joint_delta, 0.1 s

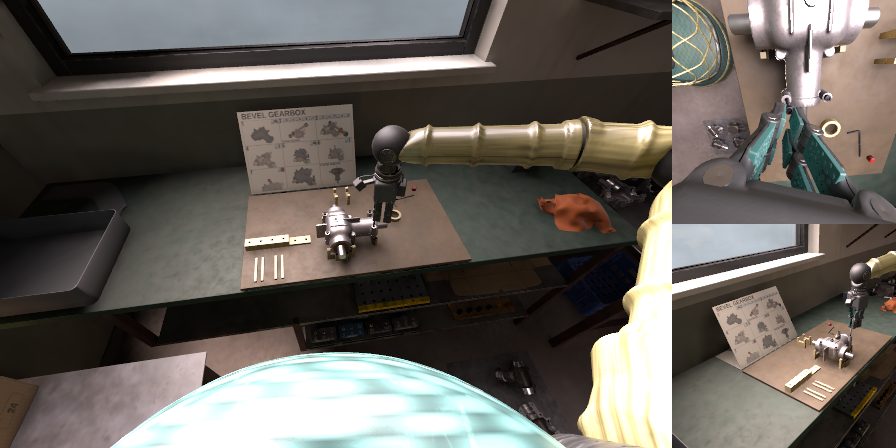R joints 100 46 73 116 89 80 -6, 661 -153 163, 3 -5 -100, 97 -25 4, 9. Torso joints 709. Base. Head -2 49. Camera 128 -3 735, 66 -2 -75, -3 -100 0

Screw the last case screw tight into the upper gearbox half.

R499497498496498501500492 B500500500
